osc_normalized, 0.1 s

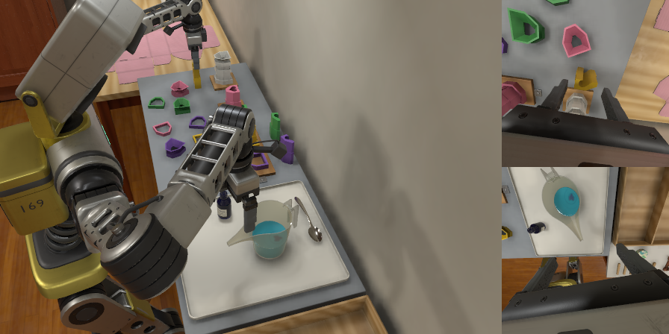R 295 -276 1122, 0 0 -100, 0 -100 0, 110. L 523 525 963, 0 0 -100, 27 96 0, 63. Base. Camera 45 -815 1806, 33 63 -70, 89 -46 1

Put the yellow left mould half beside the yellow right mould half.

[0.000, 0.000, 0.000, 0.000, 0.000, 0.000, -1.00, 0.000, 0.000, -0.065, 0.000, 0.000, 0.000, -0.15, 0.000, 0.000, 0.000]
